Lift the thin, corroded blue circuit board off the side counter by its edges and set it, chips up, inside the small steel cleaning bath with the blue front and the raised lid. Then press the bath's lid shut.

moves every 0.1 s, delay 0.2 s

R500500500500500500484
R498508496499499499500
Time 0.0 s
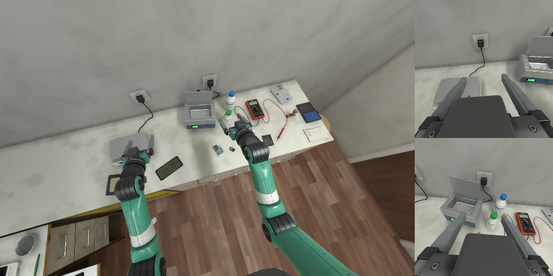C569 R522646331478554581596500527080e551627223 L426647304478554581596500527080e455627197

R496521491497497498500
R493539484493495497500
R491553479489493496500
R490563476486491494500
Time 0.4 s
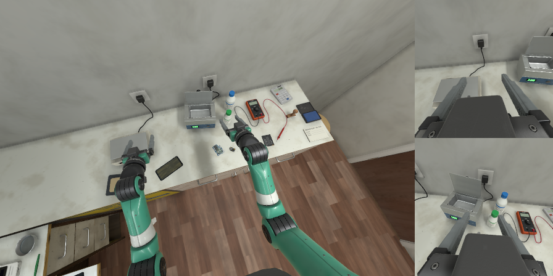C569 R521652328477556579596499529064e552628222 L426647304478554581596500527080e455627197

R490567475485491494500
R490569475485490493500
R490569476485490494500
R490570477485490494500
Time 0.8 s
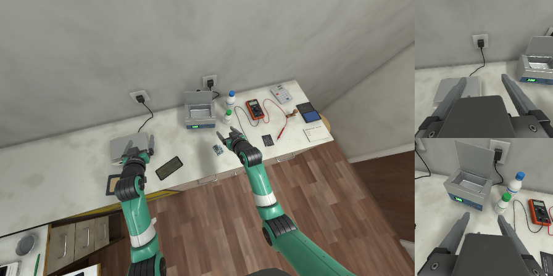C569 R518669322474567569593498537064e552628221 L426647304478554581596500527080e455627197

R491570478485491494500
R492564480486492494500
R494554484488493495500
R496538489492495496500
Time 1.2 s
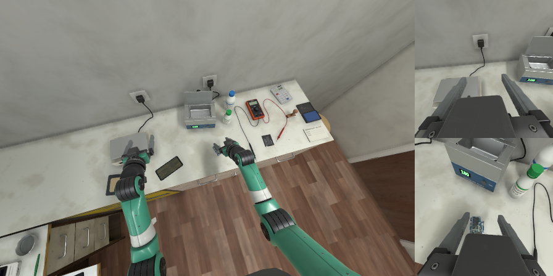C569 R514694314472580553588499548064e549626227 L426647304478554581596500527080e455627197

R498522493495497498500
hold
hold
hold
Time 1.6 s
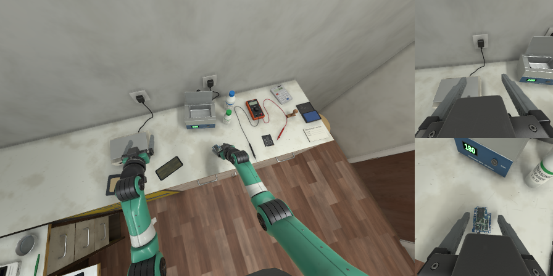C569 R513704312473585546586500552064e547623232 L426647304478554581596500527080e455627197

hold
R499507501
R497514502
R497516502
R499513501
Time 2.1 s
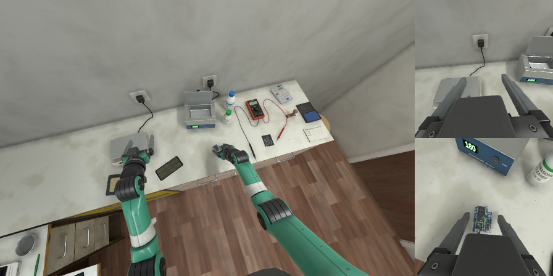C569 R513704311473585545586500552064e547623233 L426647304478554581596500527080e455627197

R500508500
R500505500
hold
hold
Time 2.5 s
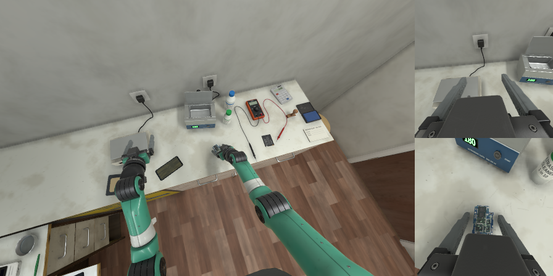C569 R513709312472585545586500552064e545620237 L426647304478554581596500527080e455627197

R500501500500500500471
hold
hold
hold
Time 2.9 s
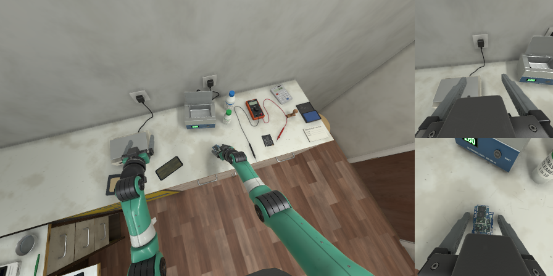C569 R513709312473585545586500552063e545620238 L426647304478554581596500527080e455627197

hold
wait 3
R499489501501502501500
R498476502503505501500
R497458505506511502500
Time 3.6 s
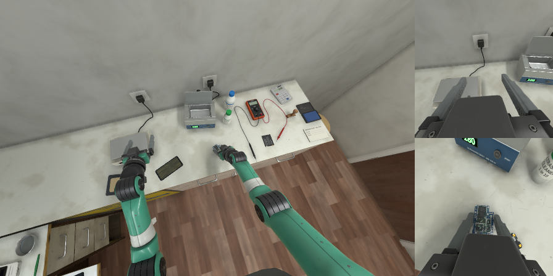C569 R513709312473585545586500552046e545620237 L426647304478554581596500527080e455627197

R497446507509516502500
R496438509511520503500
R496435511512522504500
R494439514513523504500
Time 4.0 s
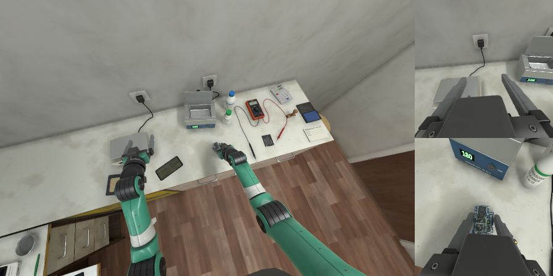C569 R512699313476582551590499544046e547624229 L426647304478554581596500527080e455627197

R492446518513522505500
R489461522511520504500
R488475524508516503500
R490488518505511501500
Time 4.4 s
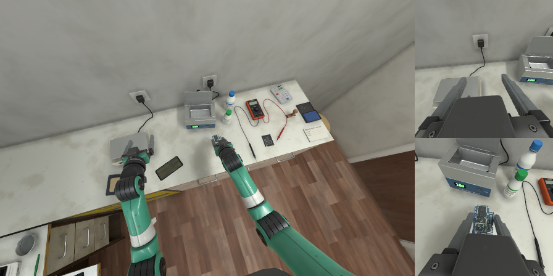C569 R510678318488573568598499518046e545626223 L426647304478554581596500527080e455627197

hold
hold
R499499501
hold
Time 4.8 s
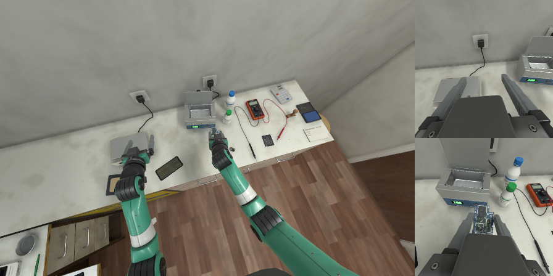C569 R507674323495569573600500507046e541624227 L426647304478554581596500527080e455627197

hold
B504501500
B514503500
B528507500
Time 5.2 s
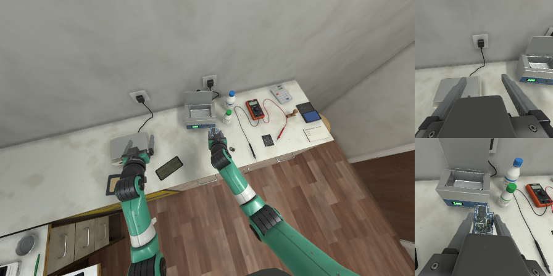C569 R507673323496568573600500506046e541624227 L426647304478554581596500527080e455627197

B543510500
B553512500
B559513500
B559514500
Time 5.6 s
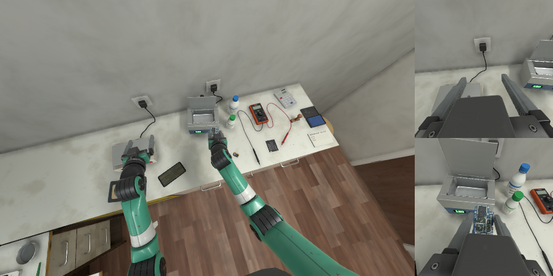C569 R510676334496568573600500505046e544627237 L429650315478554581597500526080e458630208

B554513500
B545511501
B532508501
B517504500
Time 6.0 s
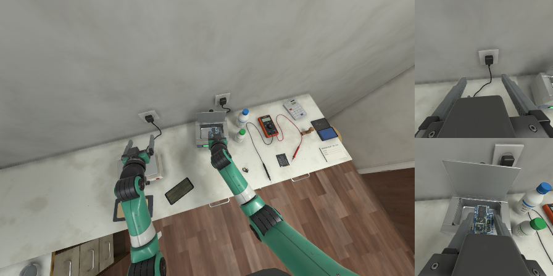C568 R509671328496568573600500506046e544621229 L427644309478554581596500526080e458624199

hold
hold
hold
hold
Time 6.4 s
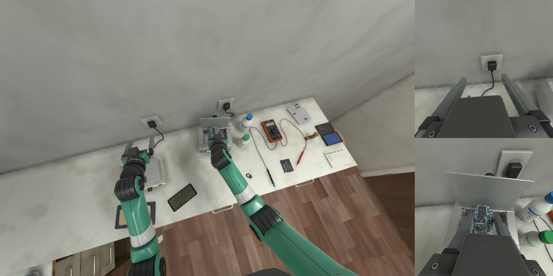C569 R510678325495568573600500507046e545628229 L429651304477554581596500528080e460631198

hold
R500502500499500500500
R500511500494500500500
R501523501488501500500
R501534501481501499500
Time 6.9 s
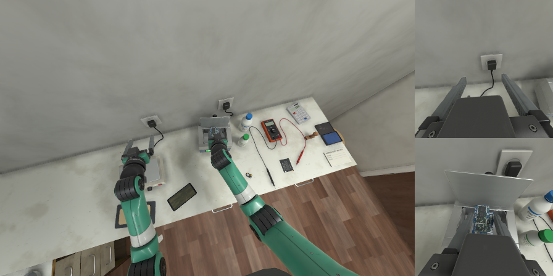C569 R510678325495569572600500507046e545628230 L429651305477554581596500528080e460631198

R501540501479500499500
R501537500482500499500
R501531499
R500521499
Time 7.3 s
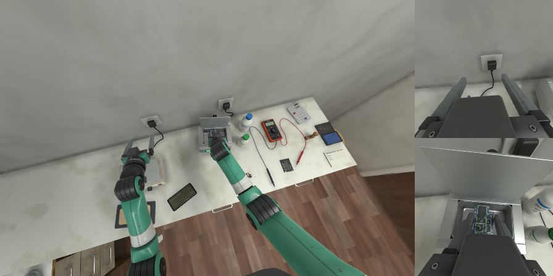C569 R510688326496581559600500507046e542624237 L429651305476554581596500528080e460631198

R500514499498500500500
hold
R500504500500500500518
R500501500500500500500
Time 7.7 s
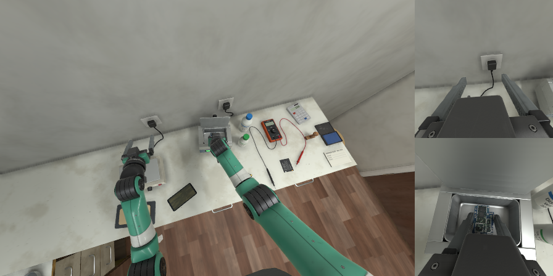C569 R510696325496585553600500507046e539618244 L429651305476554581596500528080e460631198

R500501500
hold
hold
hold
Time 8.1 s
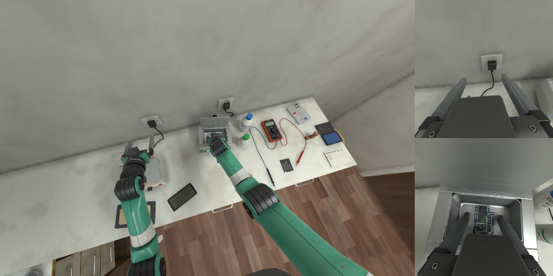C569 R510696326496585553600500507064e539618244 L429651305477554581596500528080e460631198

R500490500504500500500
R500478500509500501516
R500461501516500501500
R500450503520500501500
R500446505521500501500
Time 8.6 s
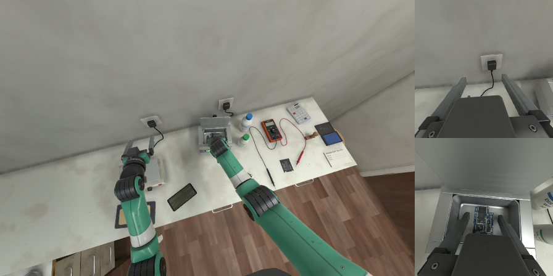C569 R510693326496583556600500507066e540620242 L429651305477554581596500528080e460631198

R500446508520500501500
R500448509518500501500
R499450510517500501500
R499451510516500501500
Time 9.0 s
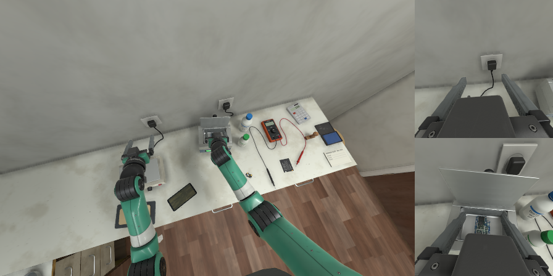C569 R510678327495570571600500507080e544627231 L429651305477554581596500528080e460631198

R499452513515500501500
R499457522
R498466532506500500500
R498485538
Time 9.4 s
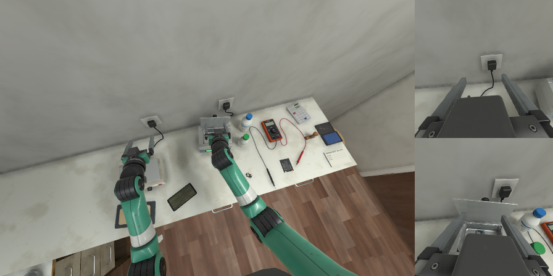C569 R510662330494556583600500507080e546629228 L429651305477554581596500528080e460631198

R498503535
R499514520
R500515504
R501512486
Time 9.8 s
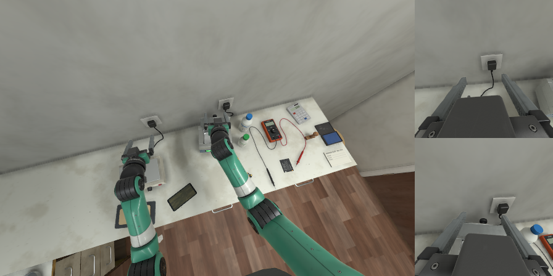C569 R509655341494552585600500507080e543625235 L429651305476554581596500528080e460631198

R502510473
R502514460
R503522451498500500500
R503533449494500500500
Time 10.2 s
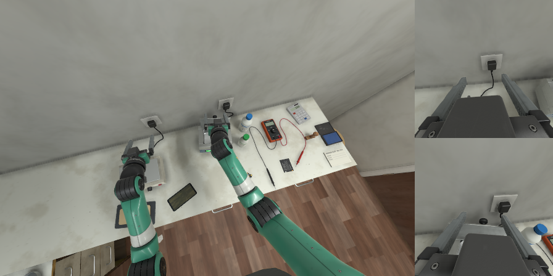C569 R509659339494551586600500507080e544626234 L429651305477554581596500528080e460631198

R503541453490500499500
R502546464486500499500
R502547474485500499500
R501542484486500499500
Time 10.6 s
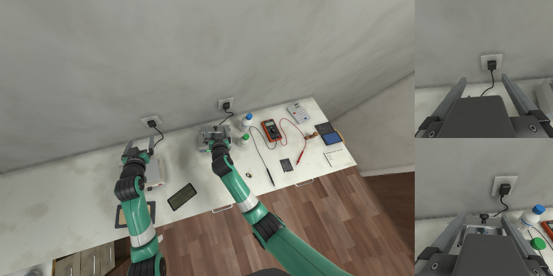C569 R510667324494555583600500507080e548631223 L429651305477554581596500528080e460631198

R501533491488500499500
R501520496
R500510499
R500504500498500500500
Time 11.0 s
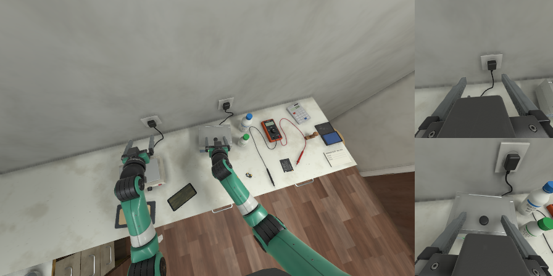C569 R511681318495567574600500507080e548631223 L429651305477554581596500528080e460631198

hold
hold
hold
R501492496504500500500
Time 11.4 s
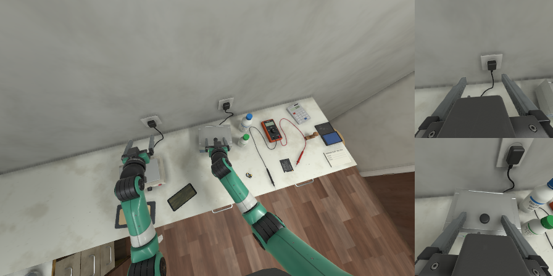C569 R510683318495570572600500507080e547631224 L429651305477554581596500528080e460631198

R501481493509500501500
R501466486515500501500
R501458480519500501500
R502459474519500501500
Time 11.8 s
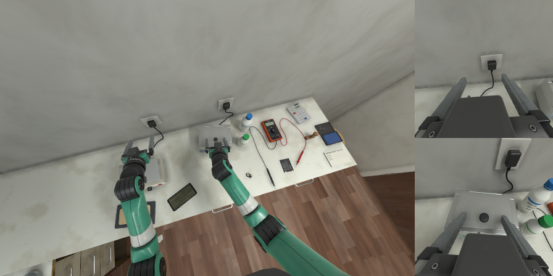C569 R511680316495566575600500507080e548631222 L429651305477554581596500528080e460631198

R502465473517500501500
R501476480512500501500
hold
hold
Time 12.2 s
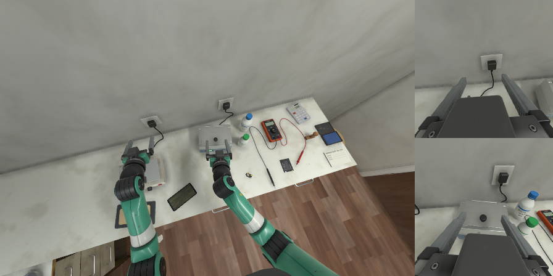C569 R511668309494551586600500507080e555634211 L429651305477554581596500528080e460631198

hold
hold
hold
hold
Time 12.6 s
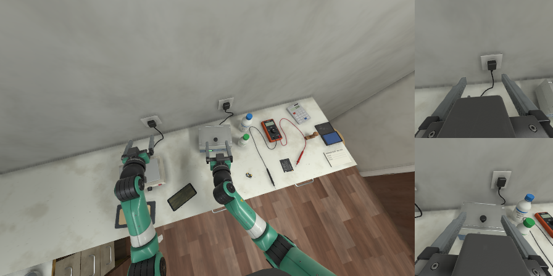C569 R511666307494547588600500507080e557635208 L429651305477554581596500528080e460631198

hold
hold
hold
hold
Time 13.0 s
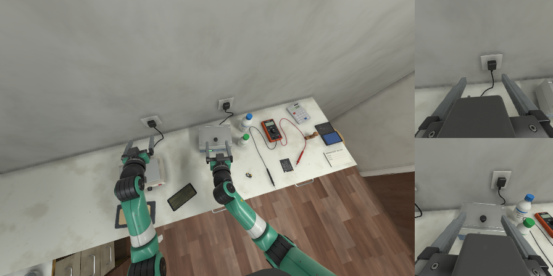C569 R511666307494547588600500507080e557635208 L429651305477554581596500528080e460631198

hold
hold
hold
hold
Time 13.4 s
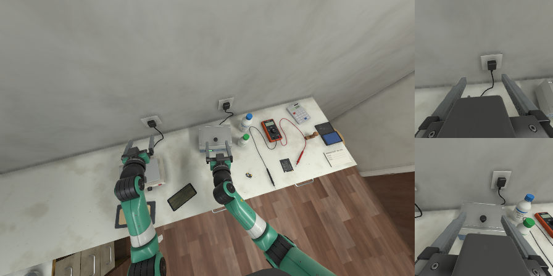C569 R511666307494547588600500507080e557635208 L429651305477554581596500528080e460631198

done
